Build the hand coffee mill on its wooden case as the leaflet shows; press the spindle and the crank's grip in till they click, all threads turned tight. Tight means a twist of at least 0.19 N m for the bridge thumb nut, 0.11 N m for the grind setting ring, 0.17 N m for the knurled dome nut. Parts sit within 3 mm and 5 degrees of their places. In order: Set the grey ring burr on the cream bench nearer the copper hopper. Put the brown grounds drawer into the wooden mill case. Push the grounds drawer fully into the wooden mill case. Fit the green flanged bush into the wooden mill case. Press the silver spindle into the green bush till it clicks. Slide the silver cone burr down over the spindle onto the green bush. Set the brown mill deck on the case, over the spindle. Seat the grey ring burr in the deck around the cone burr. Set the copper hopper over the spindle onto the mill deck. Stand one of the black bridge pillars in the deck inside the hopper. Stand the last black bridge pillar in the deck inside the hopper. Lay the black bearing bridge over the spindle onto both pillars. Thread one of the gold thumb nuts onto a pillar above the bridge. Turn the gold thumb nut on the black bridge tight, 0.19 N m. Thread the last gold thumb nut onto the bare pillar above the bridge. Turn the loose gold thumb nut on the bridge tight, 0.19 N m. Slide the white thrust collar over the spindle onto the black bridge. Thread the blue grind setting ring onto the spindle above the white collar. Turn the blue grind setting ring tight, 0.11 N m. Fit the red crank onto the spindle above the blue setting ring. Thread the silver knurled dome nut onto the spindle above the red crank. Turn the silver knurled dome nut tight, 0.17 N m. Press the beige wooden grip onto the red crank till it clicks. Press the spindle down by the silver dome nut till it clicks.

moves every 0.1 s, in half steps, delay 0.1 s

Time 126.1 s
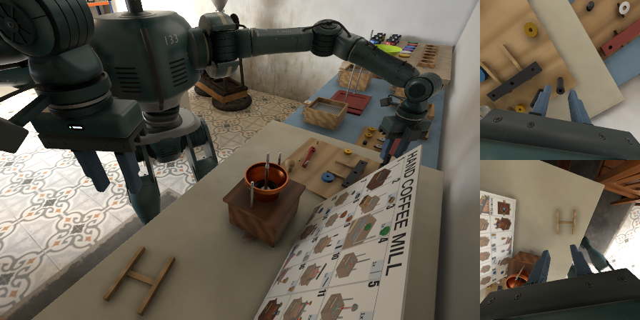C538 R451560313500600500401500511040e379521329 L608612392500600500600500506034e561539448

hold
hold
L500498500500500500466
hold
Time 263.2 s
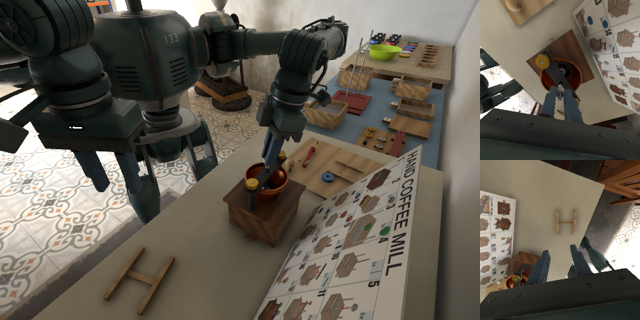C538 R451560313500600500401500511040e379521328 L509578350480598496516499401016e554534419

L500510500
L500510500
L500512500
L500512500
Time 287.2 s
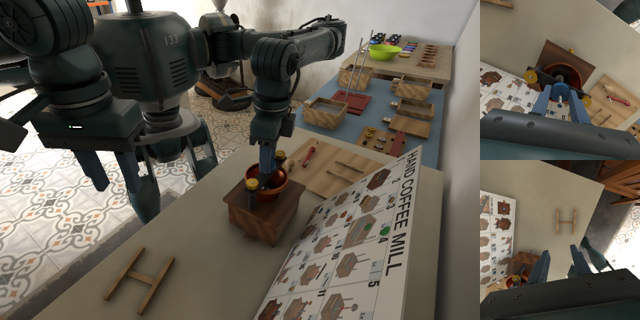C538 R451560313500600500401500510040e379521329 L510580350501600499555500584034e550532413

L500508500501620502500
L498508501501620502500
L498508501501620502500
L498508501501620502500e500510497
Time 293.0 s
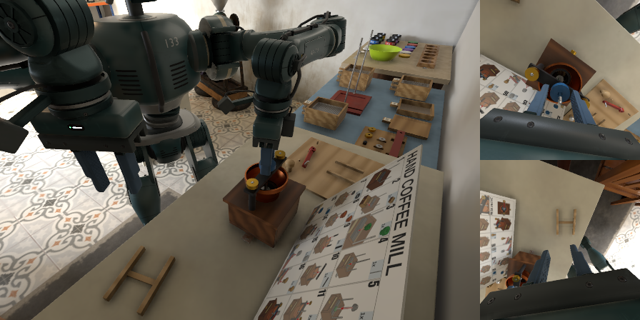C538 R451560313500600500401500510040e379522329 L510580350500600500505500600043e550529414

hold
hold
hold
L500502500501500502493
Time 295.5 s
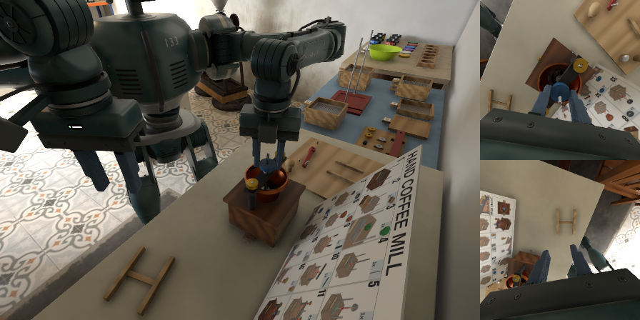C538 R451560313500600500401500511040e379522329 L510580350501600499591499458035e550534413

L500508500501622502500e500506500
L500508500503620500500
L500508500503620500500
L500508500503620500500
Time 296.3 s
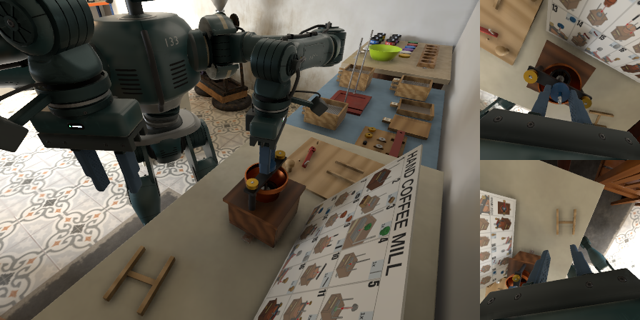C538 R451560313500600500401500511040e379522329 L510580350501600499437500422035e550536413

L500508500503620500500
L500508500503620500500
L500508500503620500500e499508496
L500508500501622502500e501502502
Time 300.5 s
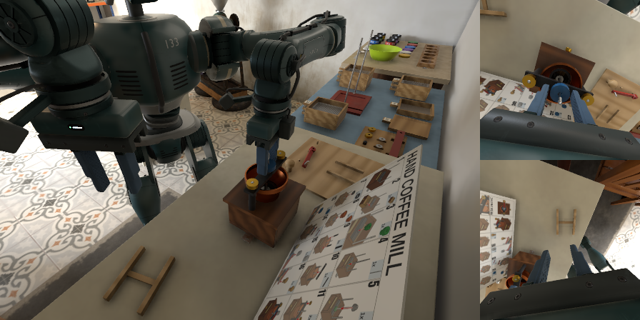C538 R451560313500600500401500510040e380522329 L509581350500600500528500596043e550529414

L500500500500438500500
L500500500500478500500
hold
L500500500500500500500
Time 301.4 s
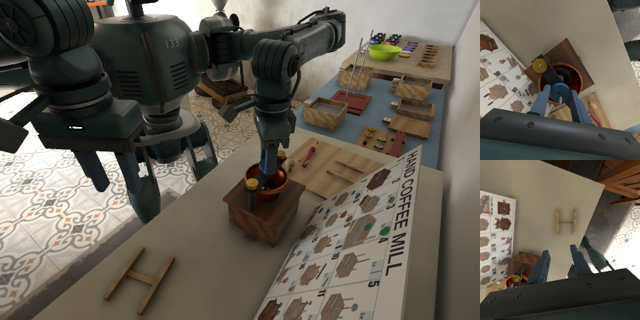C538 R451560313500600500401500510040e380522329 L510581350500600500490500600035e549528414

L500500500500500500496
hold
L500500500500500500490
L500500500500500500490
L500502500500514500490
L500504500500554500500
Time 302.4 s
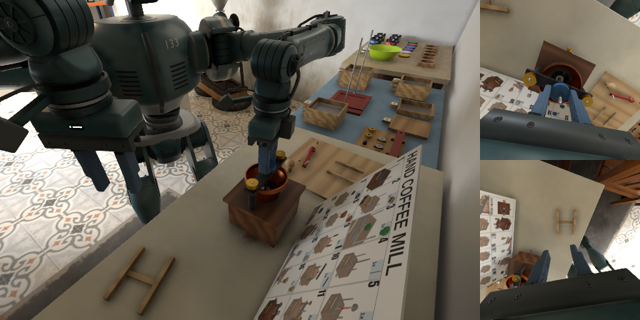C538 R451560313500600500401500510040e380522329 L510581350501600499560500580034e550530414

L500508500501614502500e502510499
L500508500501614502500e502510499
L500508500501614502500e502512499
L500508500501614502500e502512499
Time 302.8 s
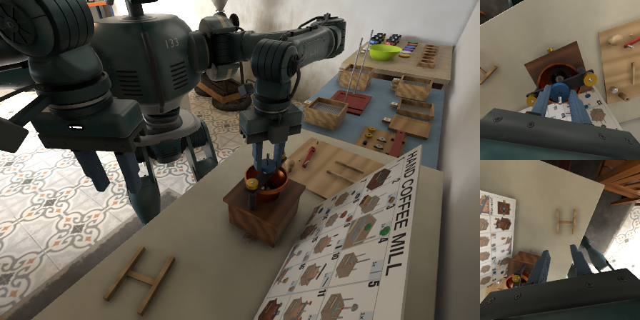C538 R451560313500600500401500510040e380522329 L510581350501600499599500512034e550532413

L500508500501614502500e500512497
L500508500501614502500e502512499
L500508500501602502500e500512497
L498508501501562502500e501504502
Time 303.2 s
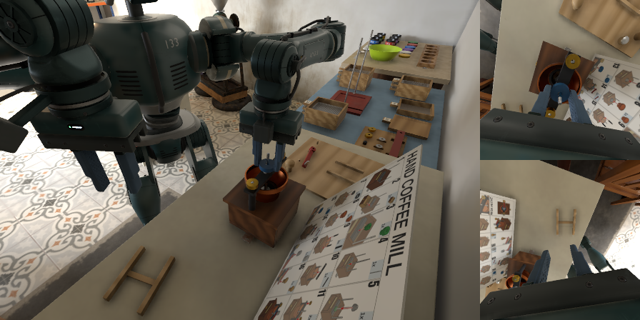C538 R451560313500600500401500511040e380522329 L510581350501600499575499434034e550534413

Le500502500
hold
hold
L500508500503550500500
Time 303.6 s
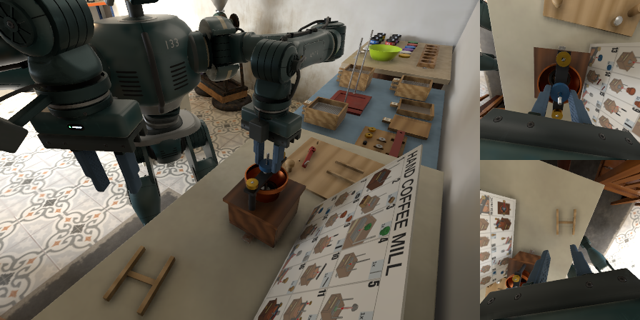C538 R451560313500600500401500511040e380522329 L510581350501600499573499432034e550533413

L500508500503594500500
L500508500501594502500
L498508501501572502500
L498508501501562502500e501500502
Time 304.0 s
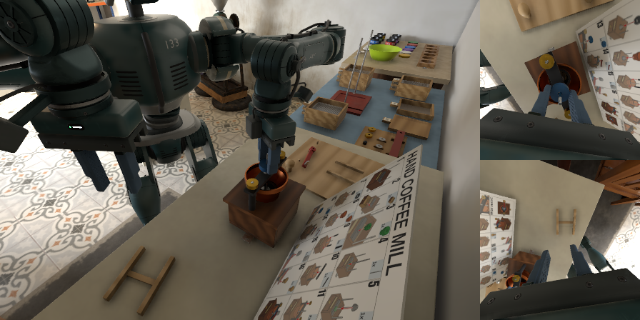C538 R451560313500600500401500510040e380522329 L510581350501600499523499403034e550535413

L500508500503560500500
L500508500503558500500
L500508500503558500500
L498508501501558502500
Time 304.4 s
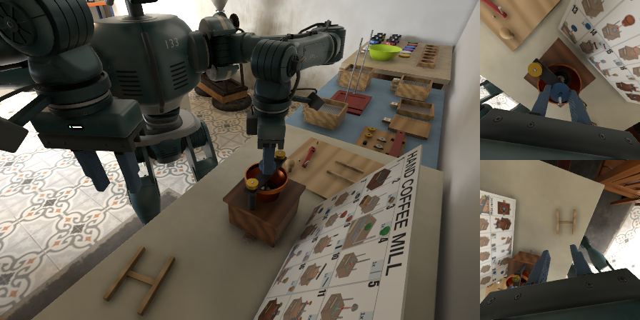C538 R451560313500600500401500510040e380522329 L510581350501600499482499402034e550535413

L498508501503556500500
L500508500503544500500
L500500500500480500500
hold
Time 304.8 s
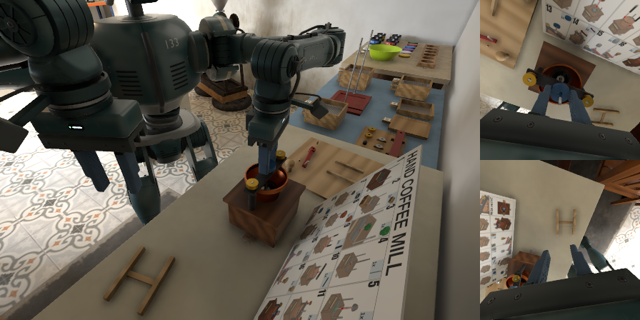C538 R451560313500600500401500511040e380522329 L510581350501600500464500407034e550536413

hold
hold
hold
L502500499500514500500
L500500500500526500500
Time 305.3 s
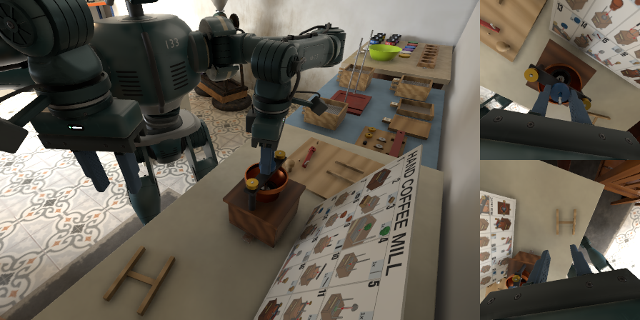C538 R451560313500600500401500511040e380522329 L510581350500600500471500404034e550536413

L500500500498522501500
hold
hold
hold
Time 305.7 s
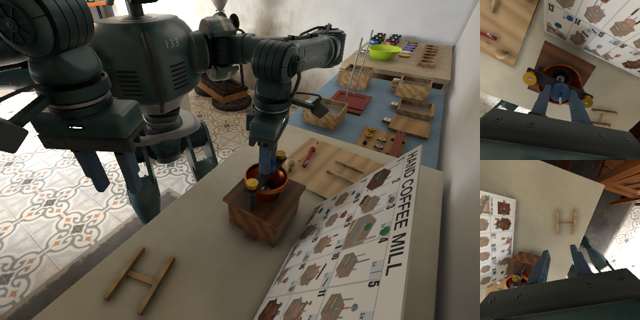C538 R451560313500600500401500510040e380522329 L510581350500600499460499408034e551537413

hold
L500500500499502498510
hold
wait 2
L500488500
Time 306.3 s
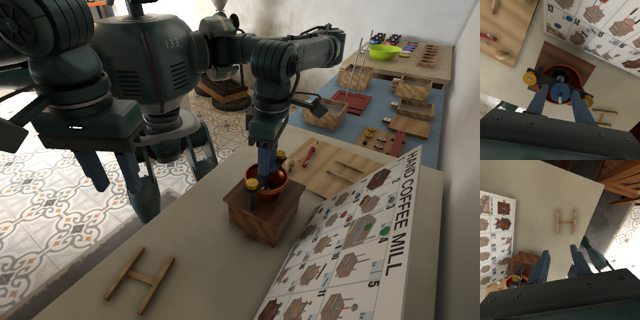C538 R451560313500600500401500510040e380522329 L510581350501600499459499409044e551537413

L500464500
L500446500e494470499
L501440502
L512448516501494502488
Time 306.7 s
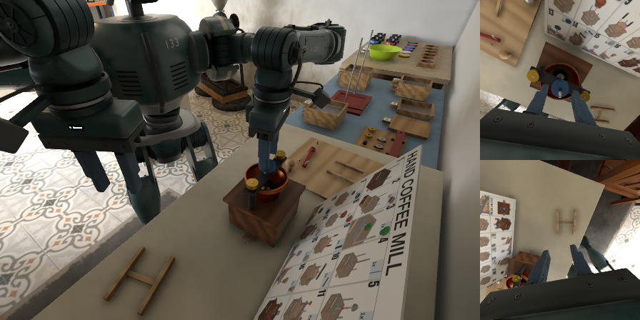C538 R451560313500600500401500511040e380522329 L510573350501600499459499409044e550532413

L530462540501486502500
L550482568500472500500
L564500587500458500500
L568514596502446499500e539514610
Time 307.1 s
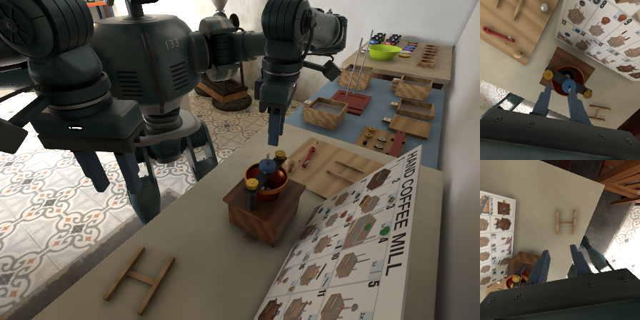C538 R451560313500600500401500510040e380522329 L519567363500600499477499403032e556532426

L569526598503440500500e531518616
L568536596501436502500
L567544595501432502500
L565552592502432499500
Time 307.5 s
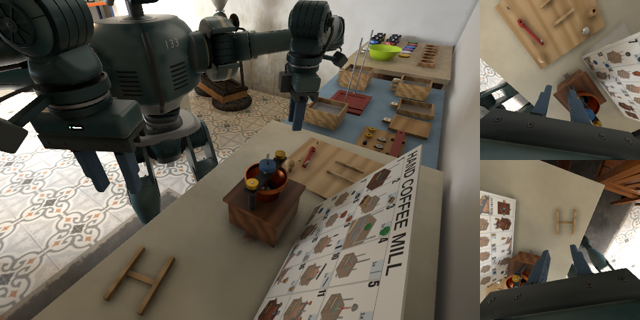C538 R451560313500600500401500511040e380522329 L531573380500600499516499401032e561537451

L561558587502432499500
L560568582502434499500
L557576577503436500500
L549584571501442502500
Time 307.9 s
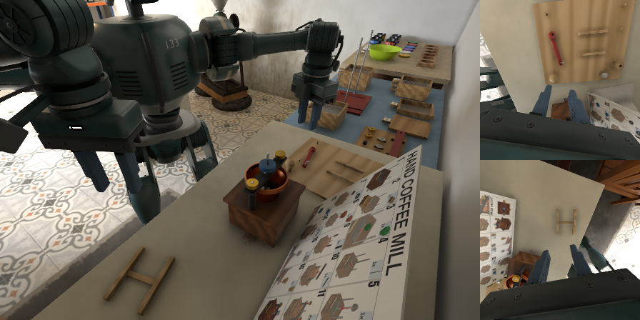C538 R451560313500600500401500511040e380522329 L544585398500600499560499420032e557544473

L540590558500448500500
L529584543500462497500
L519566526502478499500
L511544515
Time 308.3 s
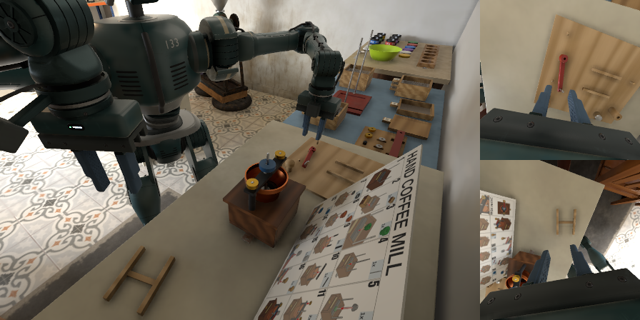C538 R451560313500600500401500511040e380522329 L552603409500600500583500444032e553546484

L505522506500498500500
L501508502
hold
hold
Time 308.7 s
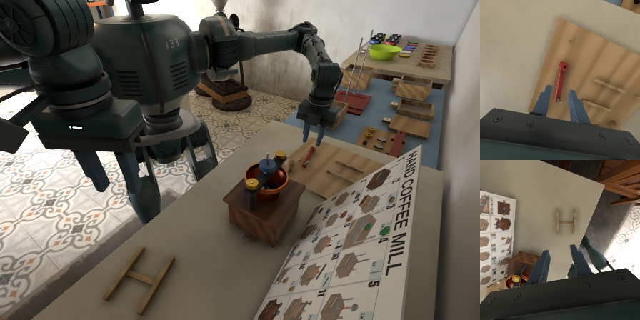C538 R451560313500600500401500511040e380522329 L553607410500600500584500446032e553546485

hold
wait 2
Re498492497 L502518499503492498500e505486489
L504536499506486495500
L504546499505488496500
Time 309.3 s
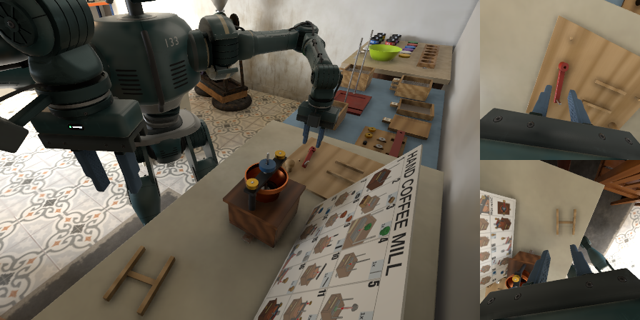C538 R451559313500600500401500510040e379521329 L553611410502600502587500450032e554544483

L502548499
L502542499500498500500
L500538500
L500522500
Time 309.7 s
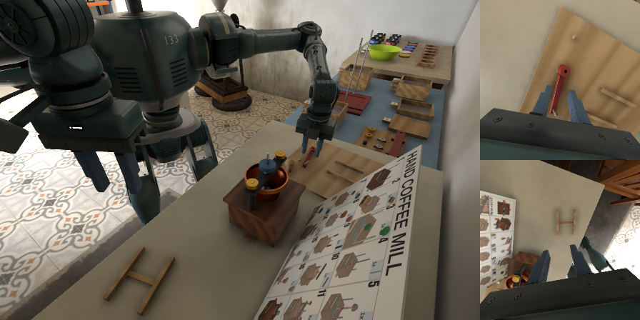C538 R451560313500600500401500511040e379521329 L554620409502600503588500452032e555544480

L500508500
hold
L498500501500500500468
hold
hold
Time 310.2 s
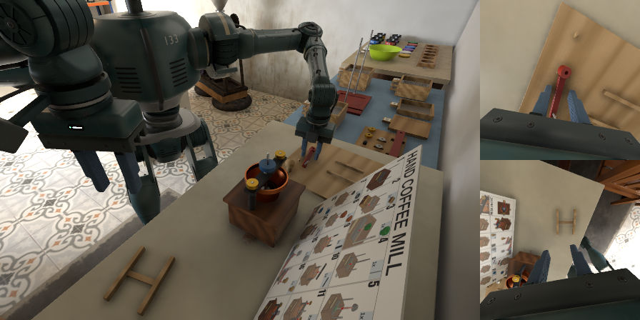C538 R451560313500600500401500511040e379521329 L553621409502600503588500452024e555545480

hold
hold
hold
hold
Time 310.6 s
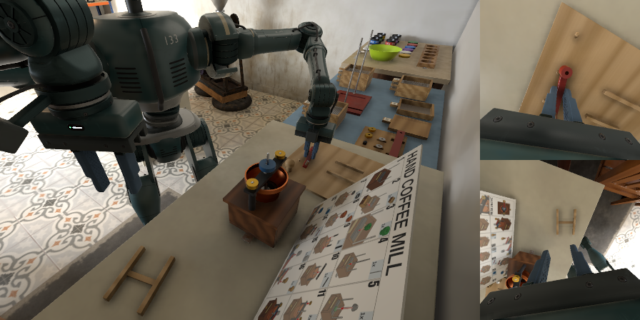C538 R451560313500600500401500511040e379521329 L553621409502600503588500452013e555545480

hold
L500480500
L498456497
L492428486
L484414475500502500500
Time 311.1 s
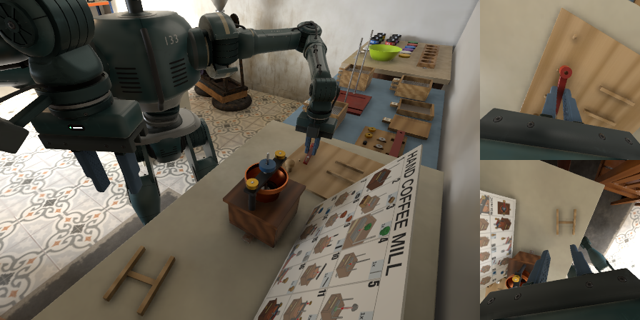C538 R451560313500600500401500510040e379521329 L553613409502600503588500452013e555544481

L474406462
L466406453500502500500
L460410445500502500500
L458414439498504501500
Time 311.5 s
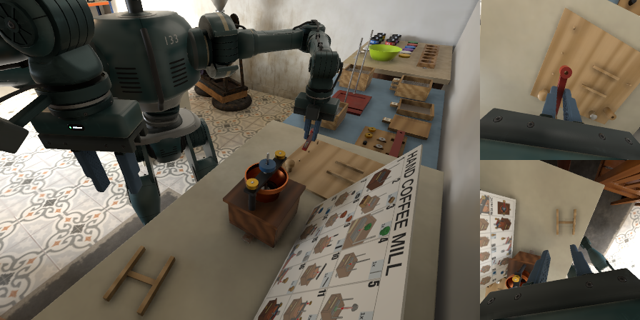C538 R451560313500600500401500511040e379521329 L546593400502600502587499451013e558543472

L456420433
L451426429498504501500
L447434425
L445440421498502501500
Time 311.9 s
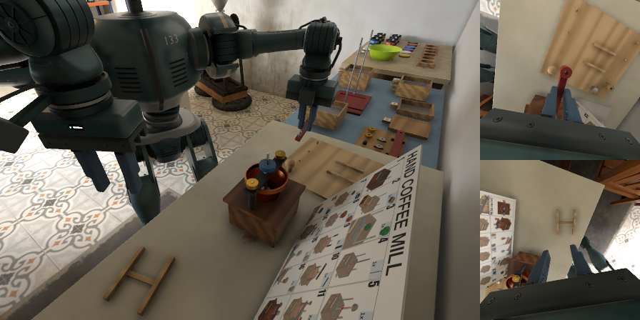C538 R451560313500600500401500511040e379521329 L536578385502600502586499449013e561539453

L443446418498502501500e492464397
L441452417498504501500
L439460413498504501500
L438468412498504501500
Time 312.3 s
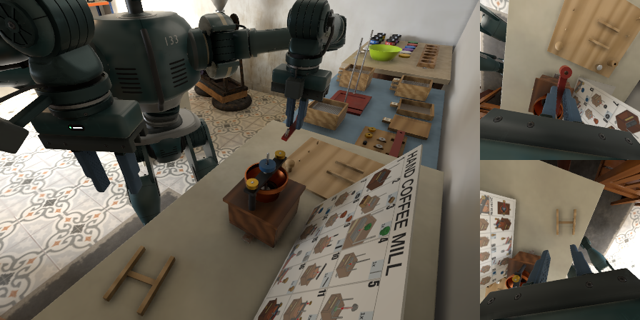C538 R451560313500600500401500511040e379521329 L524567368501600501585500447013e558532432

L437478410
L435488408497502500500
L437504410497502500500e452486414
L439516416498502501500
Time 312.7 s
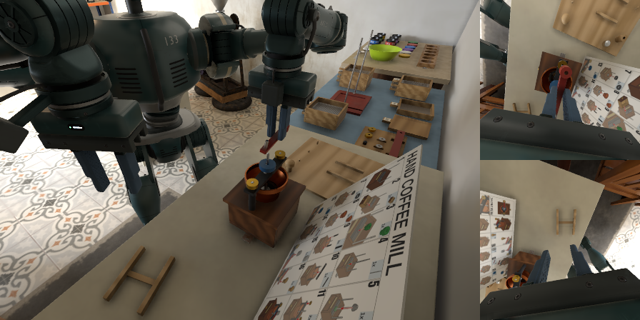C538 R451560313500600500401500511040e379521329 L510565349501600501584500446013e548528411

L454522434498502501500
L469522454
L484514475
L493506490
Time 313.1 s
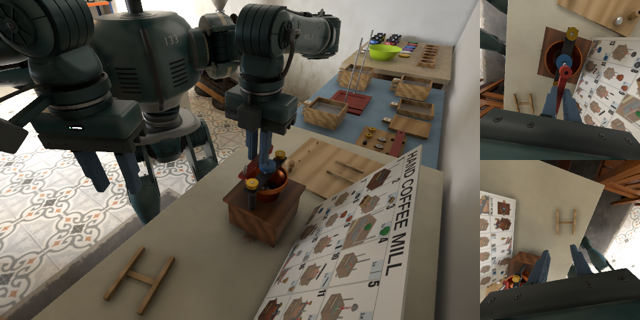C538 R451560313500600500401500510040e379521329 L503568339500600500583500445013e541529401

L499502498
L500502500
hold
hold
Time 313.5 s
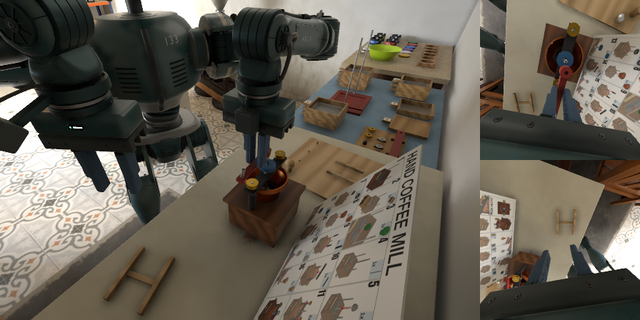C538 R451560313500600500401500510040e379521329 L502569338500600500583500445013e541529401

hold
L502500503
L505500506
L504502509500498500500
L504502509
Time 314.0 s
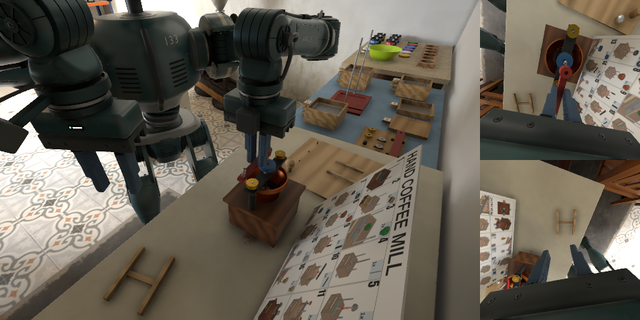C538 R451560313500600500401500511040e379521329 L503569339500600500584500445013e542529402

L504504509500498500500
L505504511500498500500
L504504509
L502506503
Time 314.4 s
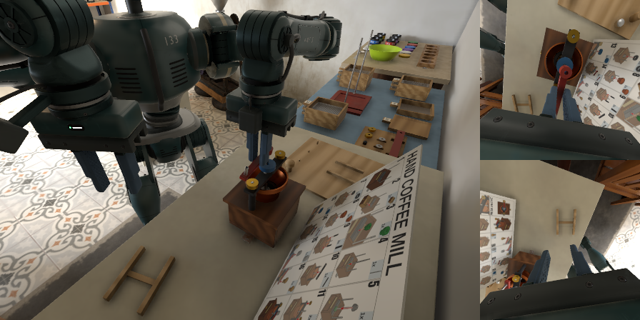C538 R451560313500600500401500511040e379521329 L504570341500600500584500446013e544530404

L500510500
L500512500
L500512500
L500512500
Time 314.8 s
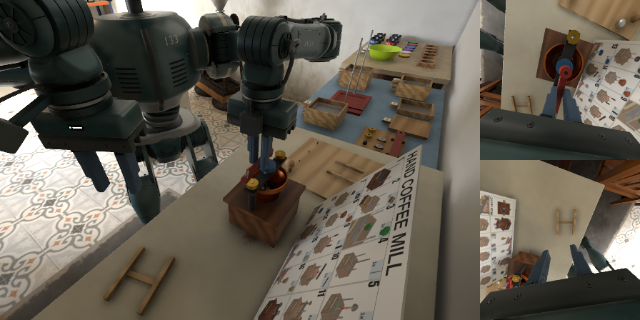C538 R451560313500600500401500511040e379521329 L504572341500600500584500446013e544531404

L500510500
L500510500
L500510500
L500512500
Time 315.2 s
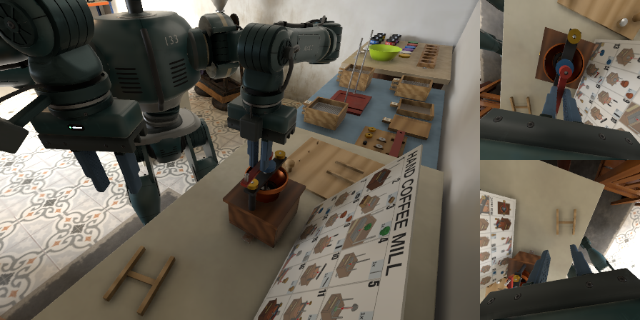C538 R451560313500600500401500511040e379521329 L504574342500600500584500446013e544532404

L500512500
L500500500
hold
hold
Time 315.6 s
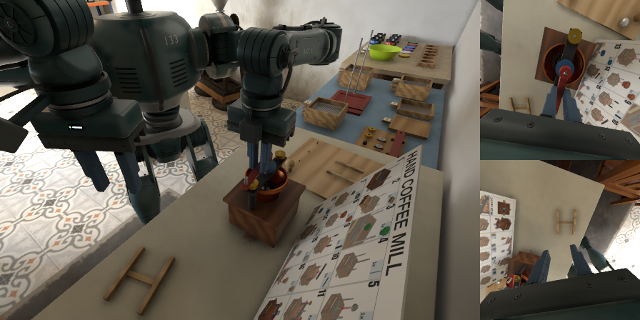C538 R451560313500600500401500510040e379521329 L504575342500600500584500446013e544533404

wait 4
L499498498
hold
L499500498
L499506498
L499510498
L499514498
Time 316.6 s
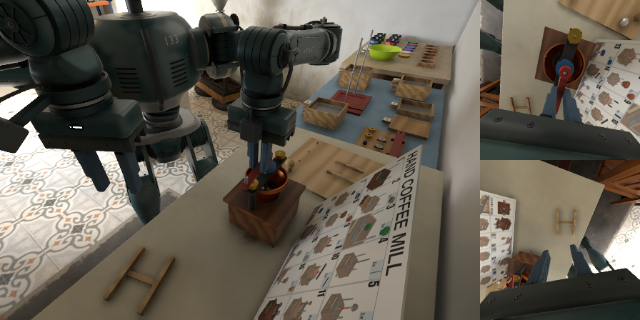C538 R451559313500600500401500510040e379521329 L504575342500600500584500446013e544533404

L499500498
hold
hold
hold
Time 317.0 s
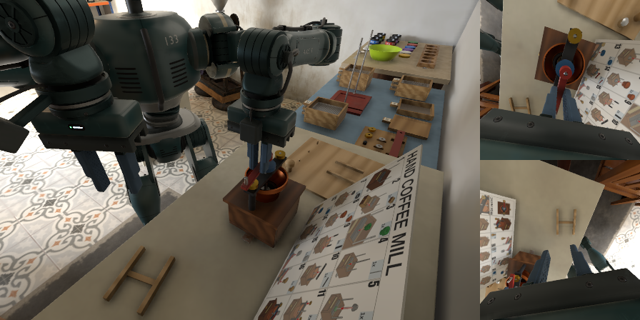C538 R451560313500600500401500511040e379521329 L504575342500600500584500446013e544533404

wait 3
L498498501
hold
L498502501
L498508501
L498512501
L500500500
hold
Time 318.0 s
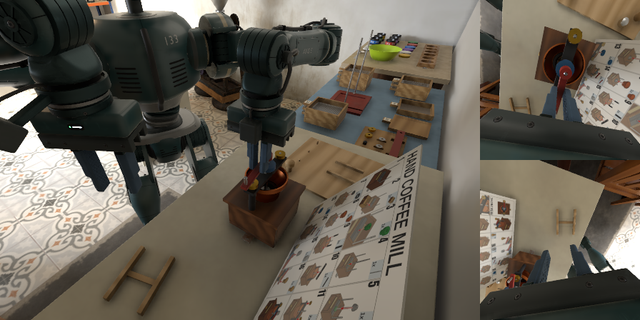C538 R451559313500600500401500511040e379521329 L504575342501600500584499446013e544533404

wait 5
L501498502
hold
L501502502
L501508502
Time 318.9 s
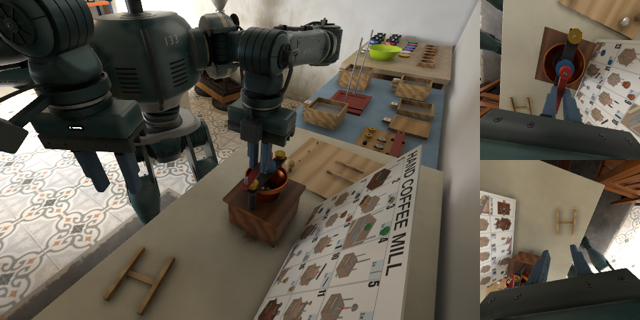C538 R451560313500600500401500511040e379521329 L504575342500600499584500446013e545533404

L501512502
L500500500
hold
hold
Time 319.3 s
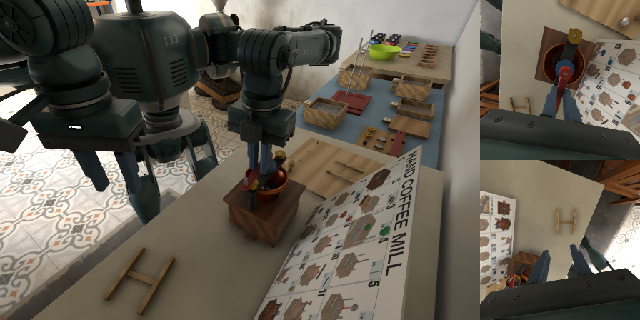C538 R451560313500600500401500510040e379521329 L504575342500600500584500446013e545533404

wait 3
L501498502
L500498503
L501498504
L501502504
L500500500
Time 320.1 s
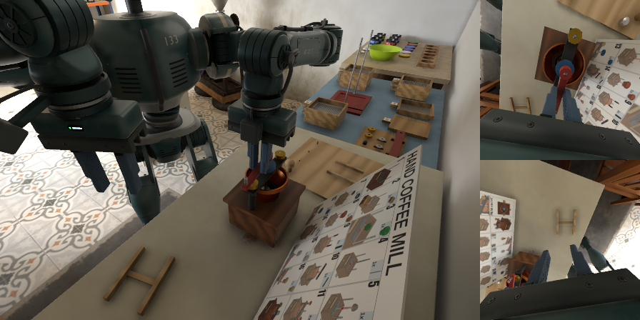C538 R451560313500600500401500511040e379521329 L504575342500600499584500446013e545533404

L501500502
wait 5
L501498502
L500498500
L500502500
L500506500
L500510500
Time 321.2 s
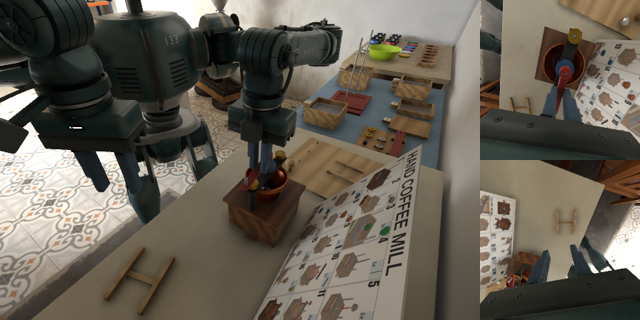C538 R451560313500600500401500510040e379521329 L504575342500600500584500446013e545533404

L500500500
hold
hold
hold
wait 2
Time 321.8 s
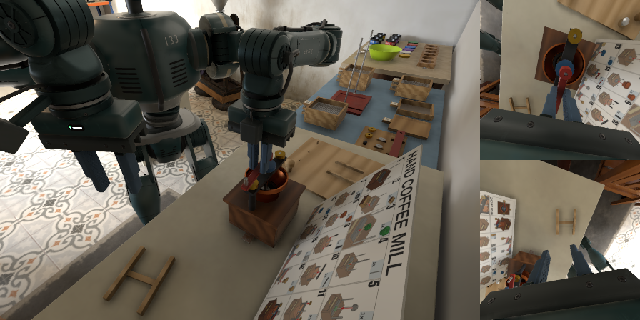C538 R451560313500600500401500510040e379521329 L504575342500600500584500446013e545533404

hold
L499498498
L497498500
L497500500
L497504500
L499508498
L500500500
hold
hold
L499500498
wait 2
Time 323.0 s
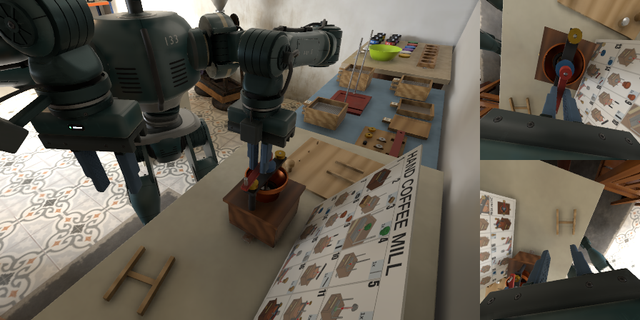C538 R451560313500600500401500511040e379521329 L504575342500600500584500446013e544534404

hold
L497498500
hold
L497500500
L497506500
L497510500
L500500500
L499500498
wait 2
